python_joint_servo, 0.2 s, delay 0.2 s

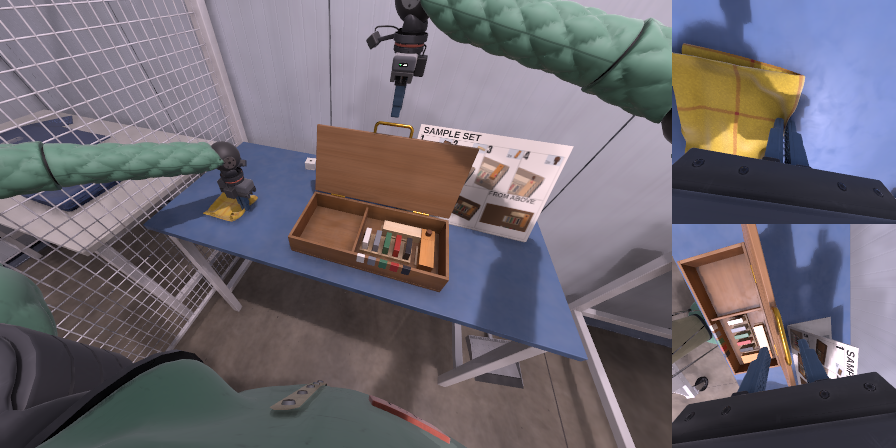R joints 100 28 -82 96 99 -101 -14, 774 -13 357, 0 -1 -100, 99 -11 0, 40. L joints 92 73 -110 112 83 -73 34, 663 468 15, 1 0 -100, -12 -99 0, 4. Torso joints 682. Base. Head 12 48. Camera 140 20 590, 65 13 -74, 20 -98 0
right.servo_j([1.738, 0.484, -1.436, 1.675, 1.734, -1.764, -0.241])
right.gripper.move(0.040)
left.servo_j([1.610, 1.266, -1.917, 1.960, 1.448, -1.273, 0.595])
left.gripper.move(0.004)
torso.move(0.682)
base.move(0.000, 0.000, 0.000)
head.move(0.202, 0.830)

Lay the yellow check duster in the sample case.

left.servo_j([1.612, 1.260, -1.910, 1.978, 1.451, -1.283, 0.615])
left.gripper.move(0.000)
